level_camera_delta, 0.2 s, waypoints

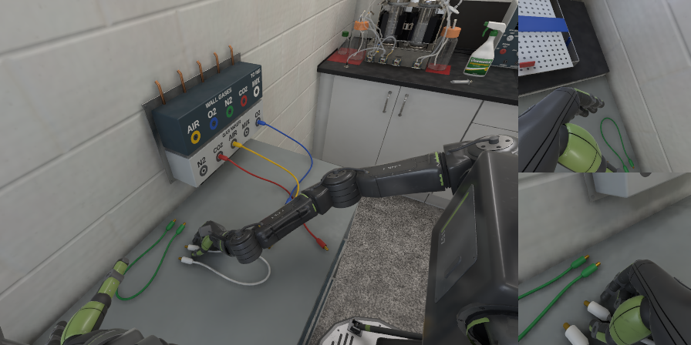R -217 680 447, -72 69 -9, -12 0 99, 16, tips 16 25 124, 15 69 125, 6 44 74, -10 40 66, -22 39 59. L -236 352 153, -30 37 88, 68 -56 47, 96, tips 15 12 123, 21 -106 124, 4 -106 125, -13 -107 122, -28 -104 102. Base. Camera 694, -3 66 75, 100 4 0

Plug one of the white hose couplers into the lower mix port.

R500502500500501500495t499504500i500496500m500500500r500500500l501500498 L500500500501499500500i500500500m500500500 B500500500
